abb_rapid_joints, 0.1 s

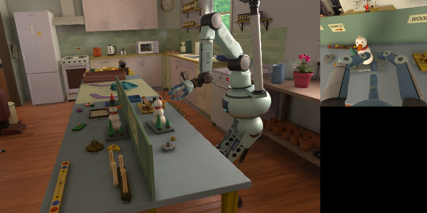R joints -32 29 139 15 -67 120, 465 253 181, 89 32 -33, 9 -83 -55, 18, tips 0 -17 146, 15 9 145, -14 9 145. Torso joints 279. Base. Camera 531 1690 554, 1 -96 -30, -100 1 -5
MoveAbsJ [-32.5,29.4,139.2,14.5,-66.6,120.5], vmax, fine, tool0;
g_MoveTo 18.5;
Set_thumb [0.0,-17.3,145.6];
Set_index [15.3,8.9,145.0];
Set_middle [-14.4,8.5,145.2];
Set_torso [279.4];
Set_base [0.0,0.0,0.0];

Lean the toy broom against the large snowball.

MoveAbsJ [-25.1,17.8,139.9,12.6,-43.0,121.1], vmax, fine, tool0;
g_MoveTo 18.6;
Set_thumb [0.0,-18.2,146.6];
Set_index [15.3,8.9,146.0];
Set_middle [-15.4,9.5,146.2];
Set_base [0.0,0.1,0.0];
